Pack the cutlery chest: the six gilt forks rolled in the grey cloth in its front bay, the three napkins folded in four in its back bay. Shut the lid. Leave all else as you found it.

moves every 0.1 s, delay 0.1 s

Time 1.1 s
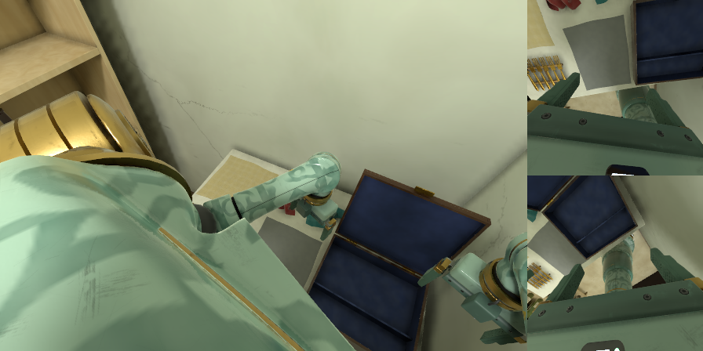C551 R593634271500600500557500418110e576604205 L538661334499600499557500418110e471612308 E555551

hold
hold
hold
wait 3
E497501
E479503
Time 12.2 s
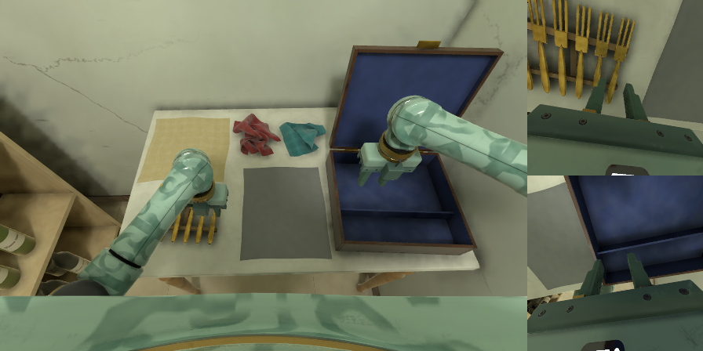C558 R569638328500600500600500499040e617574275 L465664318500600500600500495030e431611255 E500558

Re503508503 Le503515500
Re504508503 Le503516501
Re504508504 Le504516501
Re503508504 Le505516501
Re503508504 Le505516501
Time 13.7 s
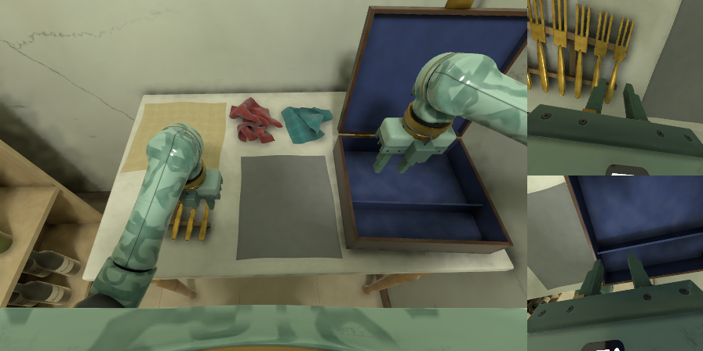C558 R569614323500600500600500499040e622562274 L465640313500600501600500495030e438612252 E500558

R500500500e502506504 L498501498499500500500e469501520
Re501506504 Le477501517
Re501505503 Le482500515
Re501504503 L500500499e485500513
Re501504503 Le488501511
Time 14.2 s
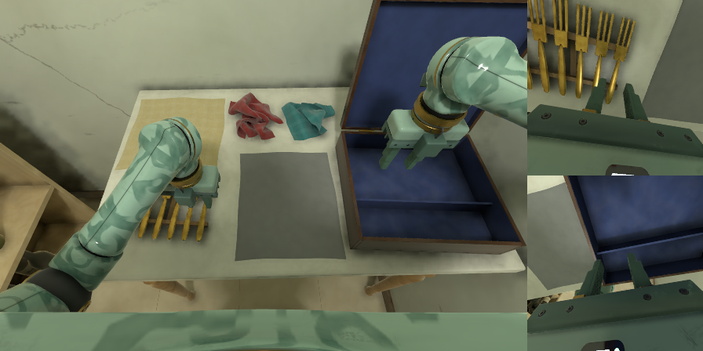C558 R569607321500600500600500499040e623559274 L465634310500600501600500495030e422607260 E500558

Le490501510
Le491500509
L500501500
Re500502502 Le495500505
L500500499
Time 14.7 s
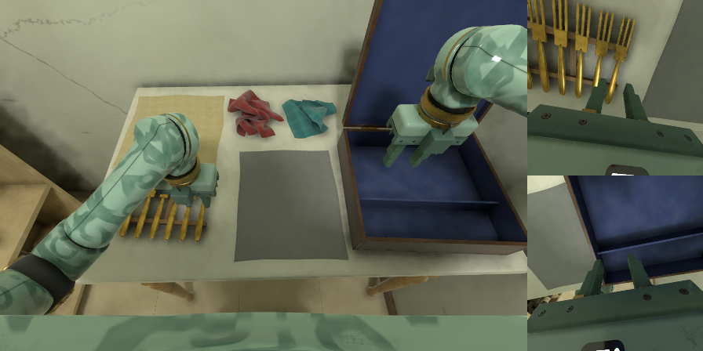C558 R569604320500600500600500499040e624557273 L465630309500600500600500495030e417603263 E500558

R500501500
hold
hold
hold
L500511500e507509492
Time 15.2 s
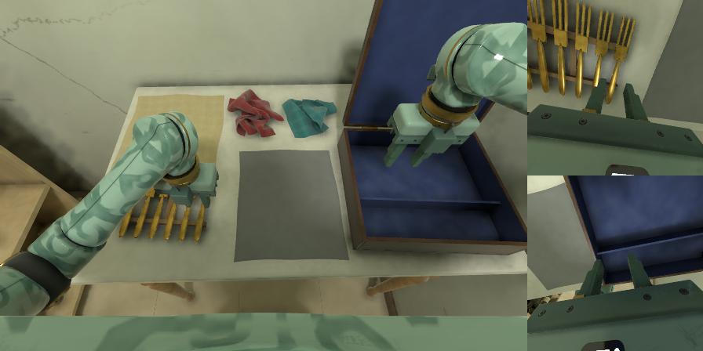C558 R569603320500600500600500499040e624557273 L465629309500600500600500495030e416602264 E500558

L500521500e514515483
L500521499e513513483
L499518499500500500500e507507488
L499515499e503504492
L499512500e501502495
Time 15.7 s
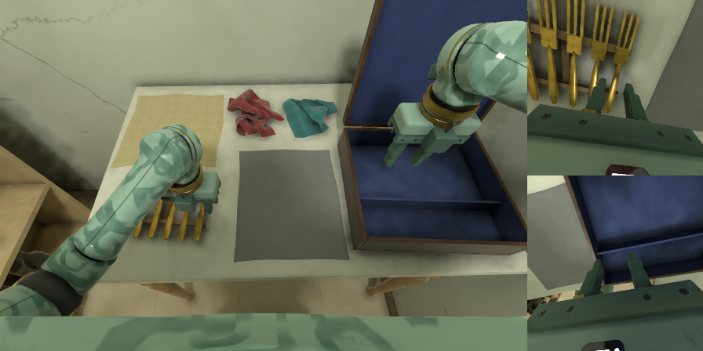C558 R569603319500600500600500499040e624556273 L465638308500600500600500495030e420607258 E500558

L500508500e499500498
L500506500e497499500
L500503500e498499501
hold
hold
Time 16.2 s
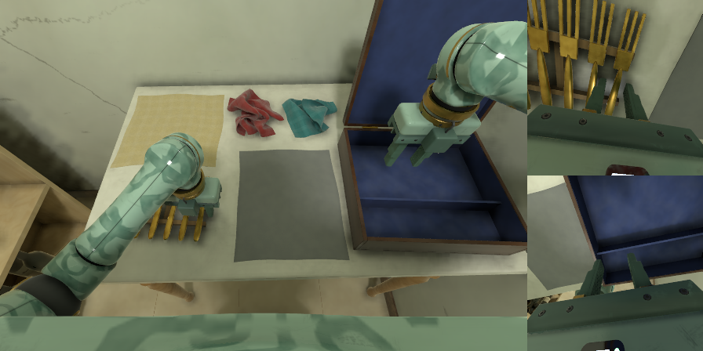C558 R569603319500600500600500499040e624556273 L465642309500600500600500495030e420607257 E500558

hold
L500500499500500500496
hold
L500500500500500500496
hold
L500499500500500500496
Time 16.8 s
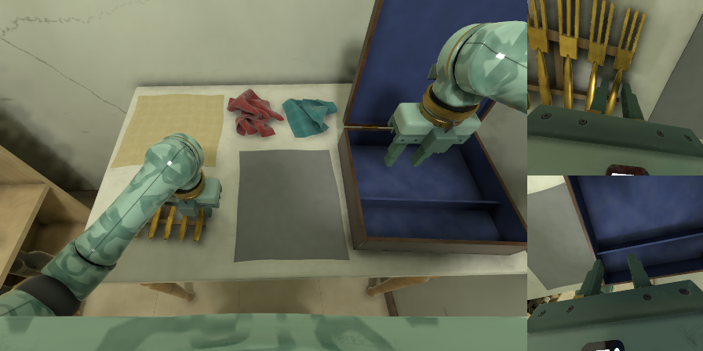C558 R569603319500600500600500499040e624556273 L465642308500600500600500495022e420607257 E500558

hold
L500500499500500500496
hold
L500500500500500500496
L500499500
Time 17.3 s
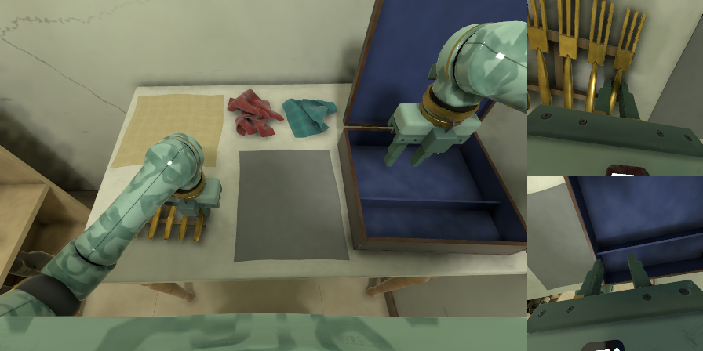C558 R569603319500600500600500499040e624556273 L465642308500600500600500495014e420607257 E500558

L500499500500500500497
hold
hold
hold
L500490500e491493509
L500482499e483486518
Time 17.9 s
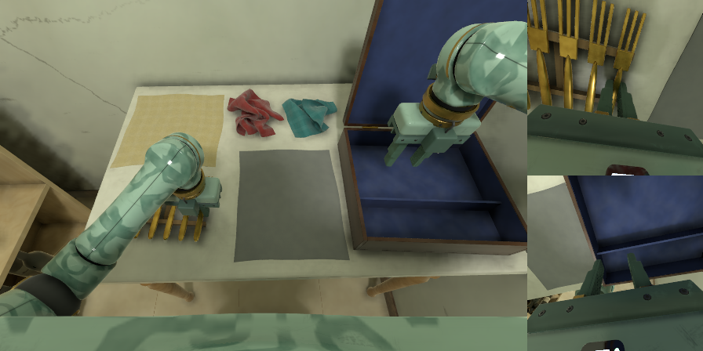C558 R569603319500600500600500499040e624556273 L465642308500600499600500495009e420607257 E500558

L500482499e483485518
L500486499500501500500e487487515
L500492500500506500500e490490512
L501497500500512500500e492491510
L503499501499515500500e494492509
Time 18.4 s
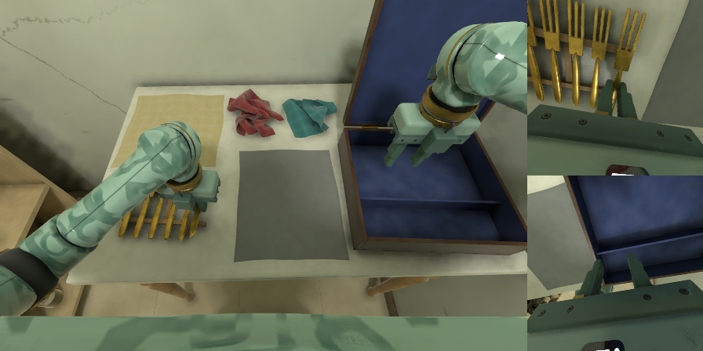C558 R569603319500600500600500499040e624556273 L465635309500600500599500489009e412600265 E500558

L504500502500515500500
L505500502500515500500e500496507
L507500503500516500500e499493510
L508500504500515500500
L510499505500515500500
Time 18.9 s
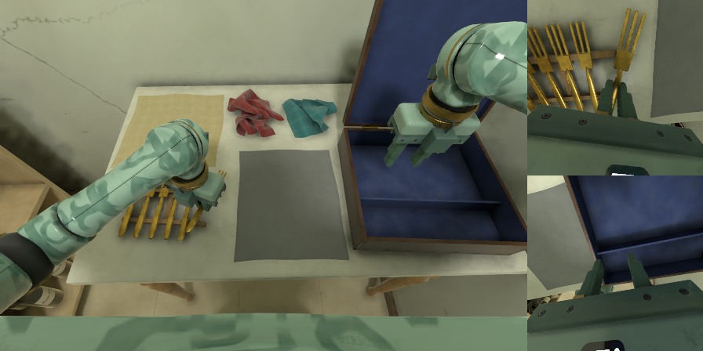C558 R569603319500600500600500499040e624556273 L468635310500600500592500461009e411597270 E500558

L511499505500515500500
L512500506500515500500
L513500507500515500500
L514500507500515500500
L516500508500515500500e518503505
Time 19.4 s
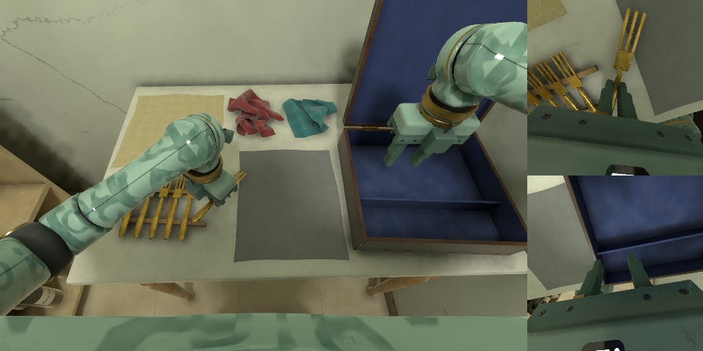C558 R569603319500600500600500499040e624557273 L475635314500600499577500436009e417597274 E500558

L518500508501515499500
L519500509501515499500
L520500510500516500500
L521501510500515500500
L521500511501515500500
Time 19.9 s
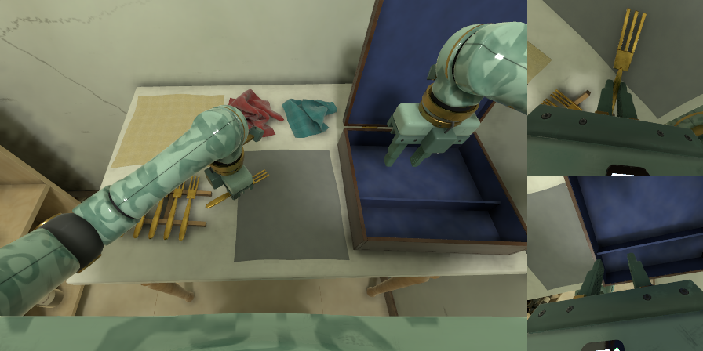C558 R569603319500600500600500499040e624556273 L485636319500600499555499417009e427598277 E500558

L522500511501515500500
L524501512500515500500e527497507
L526501513500515500500
L527501513501515500500
L528501514501515500500
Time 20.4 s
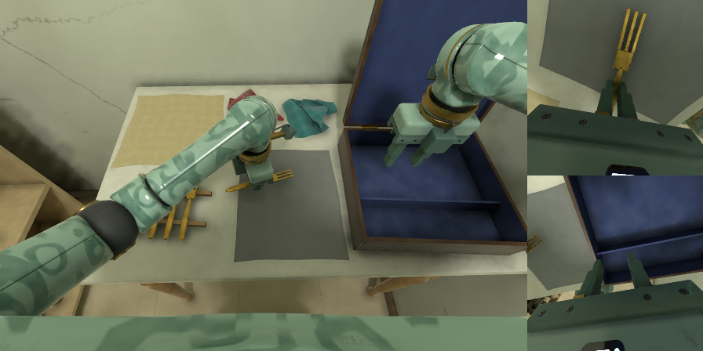C558 R569603319500600500600500499040e624556273 L498637325500600499530499405009e441596282 E500558

L528502514500515500500
L529502515501516499500
L528502514501514499500
L518501509501508500500
L507499503501503500500
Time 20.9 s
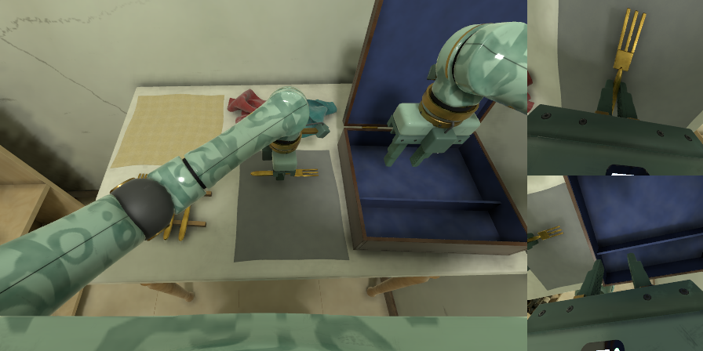C558 R569603319500600500600500499040e624556273 L513638333500600499503499400009e456588287 E500558

L500499500
hold
hold
hold
L500507500
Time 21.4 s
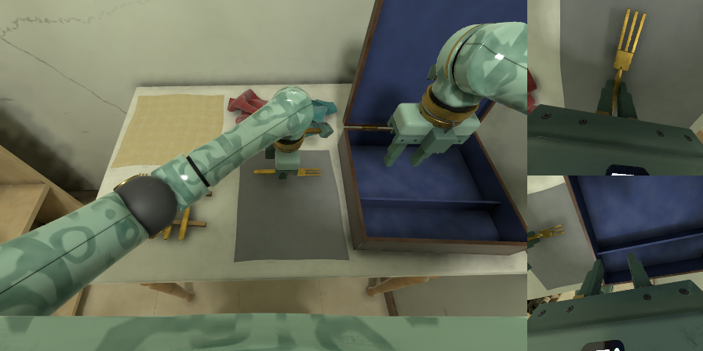C558 R569603319500600500600500499040e624556273 L513638333500600500502500400009e458587288 E500558

L500513500
L500513499
L500508499500500500511
L500504499
hold
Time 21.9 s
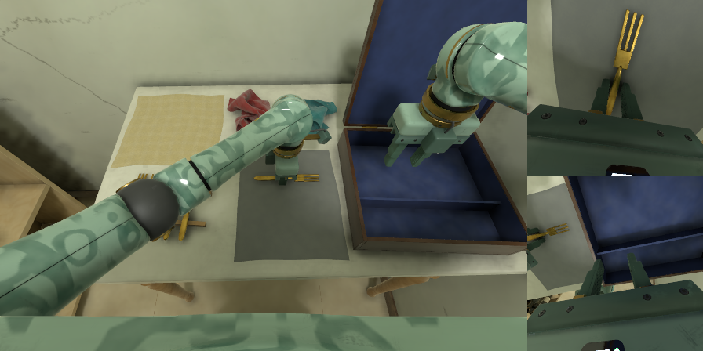C558 R569603319500600500600500499040e624557273 L514643333500600500502500400020e458588287 E500558

hold
hold
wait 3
L499492500
L499484500
L500482500
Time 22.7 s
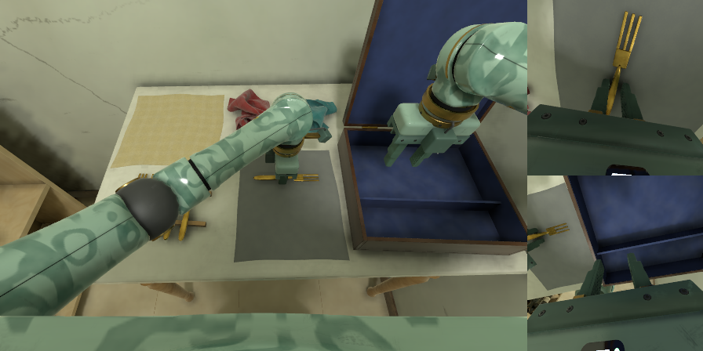C558 R569603319500600500600500499040e624557273 L513641333500600500502500400020e458588287 E500558

L500485499500499500509
L498491499500494500500
L495496498500488500500
L492498496500485500500
L489498495500484500500
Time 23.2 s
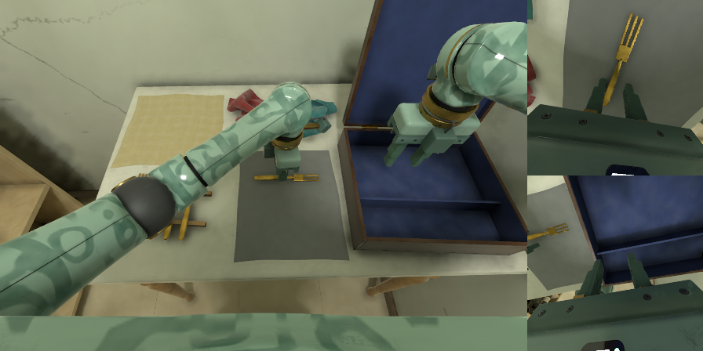C558 R569603319500600500600500499040e624556273 L512636333500600500514500401029e457588288 E500558

L485498493500484500500
L482499492500485500500
L479499491500485500500
L477499489499485500500
L475499489499485500500
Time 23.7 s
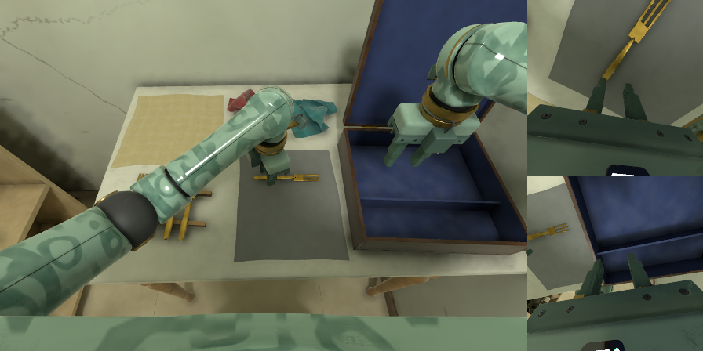C558 R569603319500600500600500499040e624556273 L503635329500600500542500409029e449593284 E500558

L474499489500485500500
L472499487500484500500
L471499487499485500500
L470500487499485500500
L470500487500485500500e465498495
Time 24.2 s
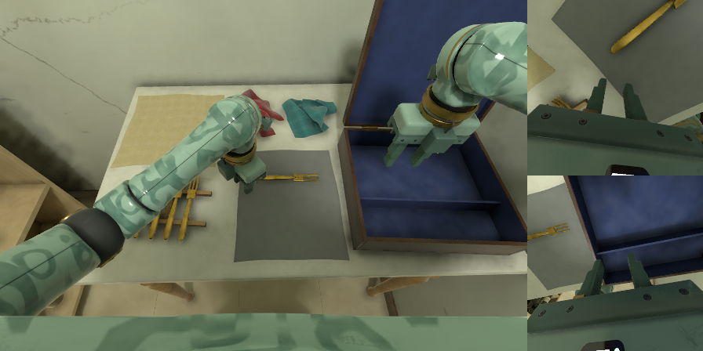C558 R569603319500600500600500499040e624556273 L488634322500600500566500425029e435597279 E500558

L470500487500485500500e463496495
L470499487499485500500e468497492
L472499487499484500500
L473499488499485500500
L474500489499485500500
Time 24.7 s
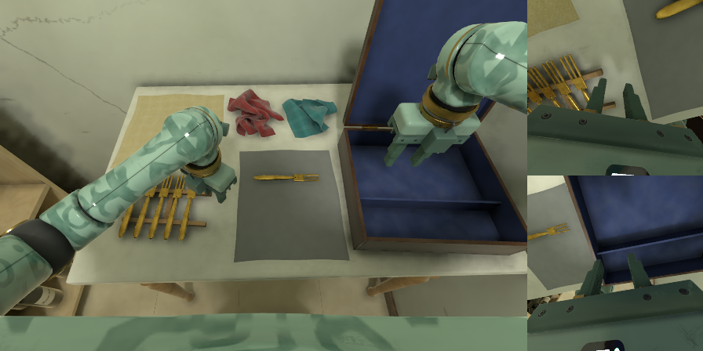C558 R569603319500600500600500499040e624556273 L472634315500600500585500447029e417597275 E500558

L476500490500485500500
L478500490500485500500
L481500492500485500500e484498489
L484500493499484500500e488499491
L487500494499485500500
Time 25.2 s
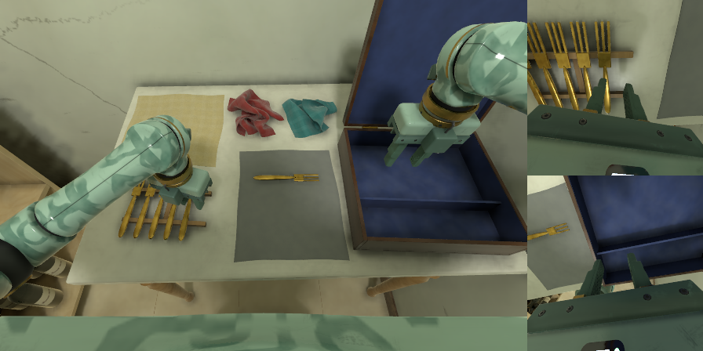C558 R569603319500600500600500499040e624556273 L460634310500600500596500474029e405595268 E500558

L491499496500485500500
L494500497500486501500
L497503498500491501500
L500506500
L501510500
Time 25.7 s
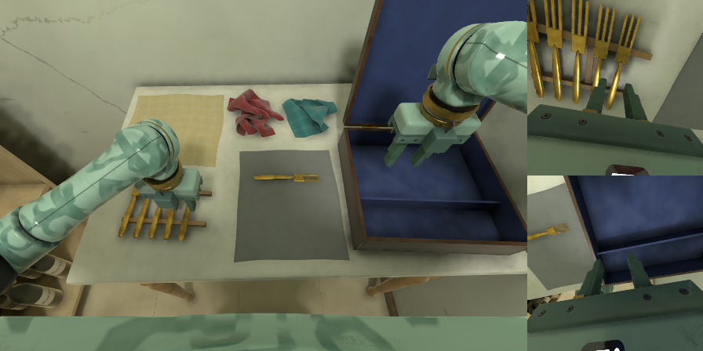C558 R569603319500600500600500499040e624556273 L456635309499600500600501496029e401594266 E500558

L500513500
L500515500
L500514499e506509490
L500509499
hold
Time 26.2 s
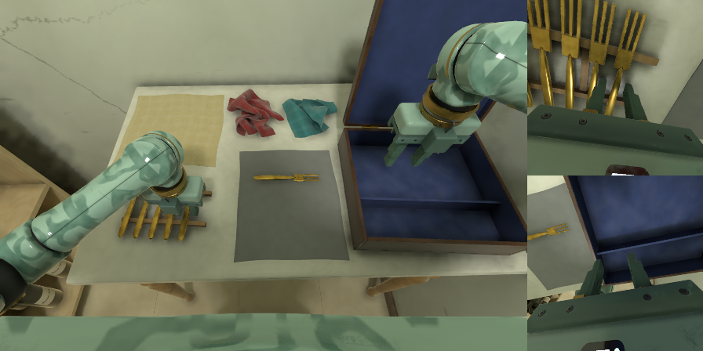C558 R569603319500600500600500499040e624556273 L457642309500600499600500496029e404597262 E500558

L500500500
hold
L500500500500500500496
hold
L500499500500500500496
hold
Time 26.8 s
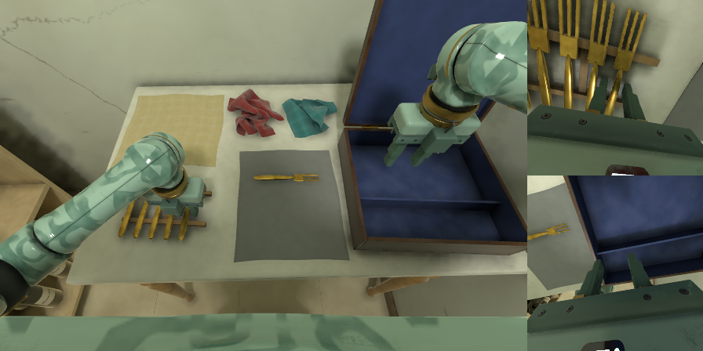C558 R569603319500600500600500499040e624556273 L457642309499600500600501496025e404598261 E500558

L500500499500500500496
hold
L500500499500500500496
L500499500
L499499500500500500497
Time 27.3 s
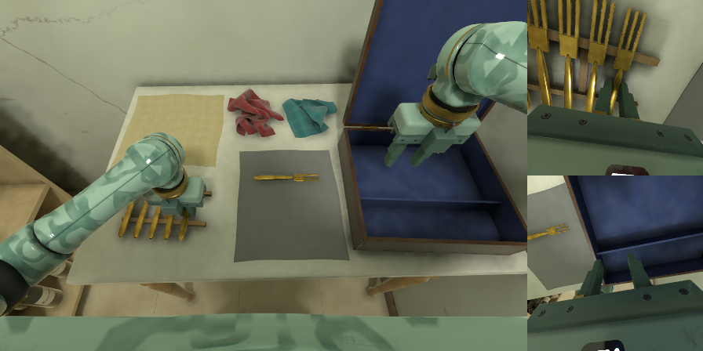C558 R569603319500600500600500499040e624556273 L457642309499600500600500496013e404598261 E500558

hold
L500500500500500500497
hold
hold
hold
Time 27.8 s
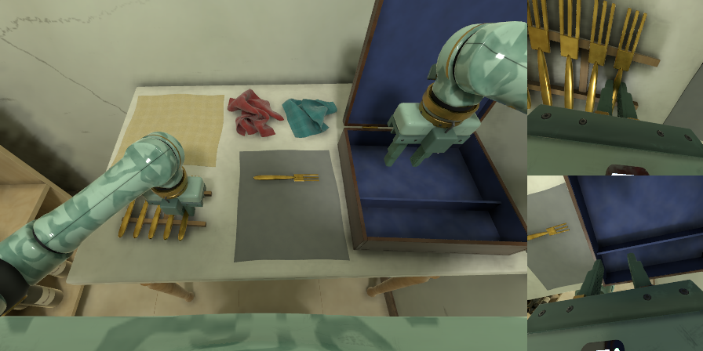C558 R569603319500600500600500499040e624556273 L457642309499600499600501496009e404598262 E500558

L500490499
L500482499
L500481500
L500486500500501500500
L501492500500506500500
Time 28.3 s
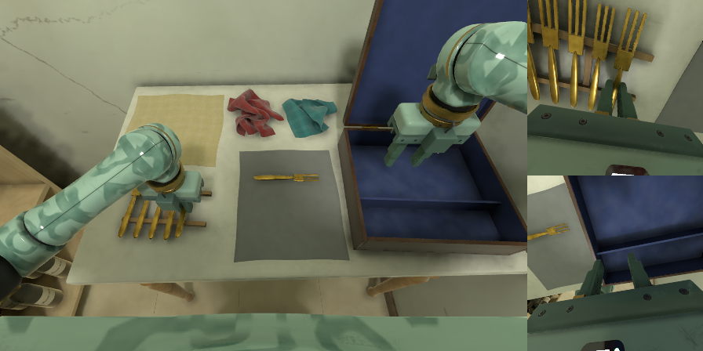C558 R569603319500600500600500499040e624556273 L457636309499600500600501495009e402595264 E500558

L502497500500512500500
L503499501500515500500
L504500502500516500500e506504500
L506500502500515500500
L508500502500515500500
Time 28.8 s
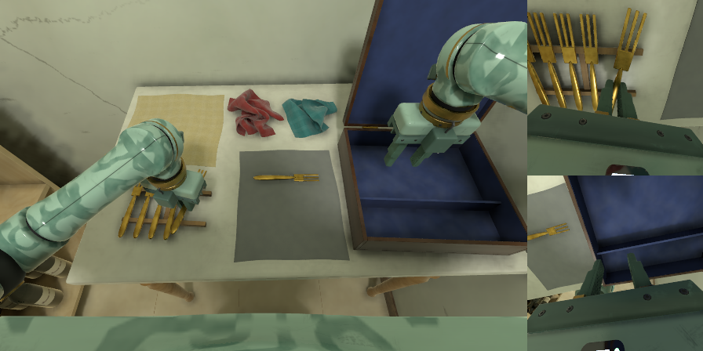C558 R569603319500600500600500499040e624556273 L458635310500600500596500472009e403595266 E500558

L510499503500515500500
L511499503500515500500
L513500504500515500500
L515500504500515500500
L516499505500516500500e516504506
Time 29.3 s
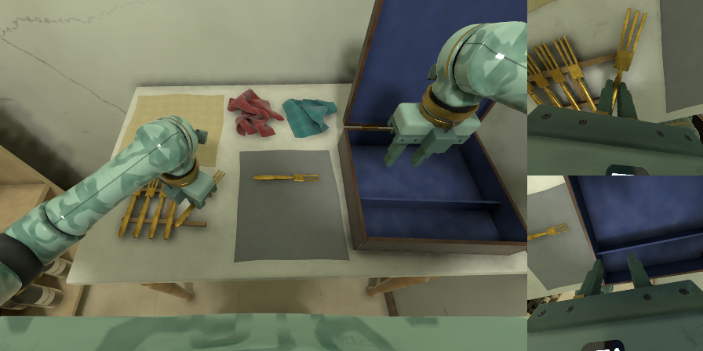C558 R569603319500600500600500499040e624556273 L464635312500600499584500446009e408596269 E500558

L517499505500516500500
L519500506500515500500
L520500507501515500500
L522500507501515500500
L523500506500515500500
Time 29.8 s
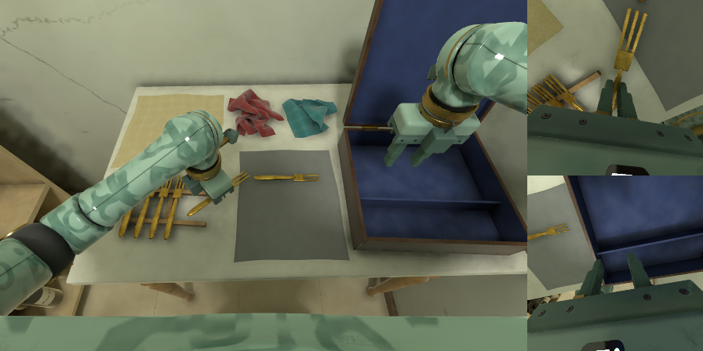C558 R569603319500600500600500499040e624556273 L474635315499600500565500424009e417597273 E500558

L525499507500515500500e524502508
L526499508500515499500e526502507
L528500509500515499500e527500508
L528500509501515500500e528498509
L530500509501515500500e529497508
